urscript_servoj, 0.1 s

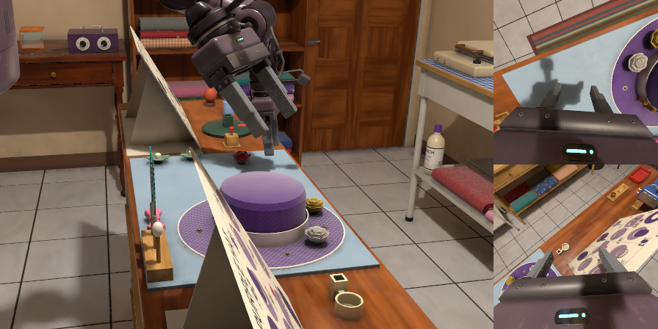R joints 130 20 -124 111 -73 -8 19, 544 -147 314, 58 -27 -77, -42 -91 0, 89. L joints 91 52 -115 71 -59 7 -80, 562 394 86, 14 -3 -99, -20 -98 0, 57. Torso joints 773. Base. Camera 517 -929 546, -1 93 -36, 100 2 2
servoj([2.2759, 0.3511, -2.1683, 1.9337, -1.2800, -0.1473, 0.3296]) # right
rq_move(48) # right
servoj([1.5867, 0.9095, -2.0064, 1.2396, -1.0375, 0.1195, -1.3950]) # left
rq_move(123) # left
set_torso([0.773])
set_base([0.000, 0.000, 0.0000])

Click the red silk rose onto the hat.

servoj([1.6068, 1.0439, -2.0250, 1.3137, -1.0278, 0.1120, -1.4977]) # left
set_base([0.000, 0.000, -0.0002])
